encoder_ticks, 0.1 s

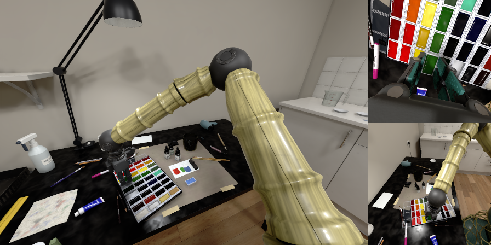R joints 130 10 51 107 -63 -54 -35, 670 92 58, 13 -2 -99, -92 -37 -12, 29. Torso joints 429. Base. Camera 138 -30 562, 86 -29 -42, -32 -95 0
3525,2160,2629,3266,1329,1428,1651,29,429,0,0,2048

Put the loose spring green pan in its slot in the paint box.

3522,2157,2625,3266,1325,1434,1653,25,429,0,0,2048
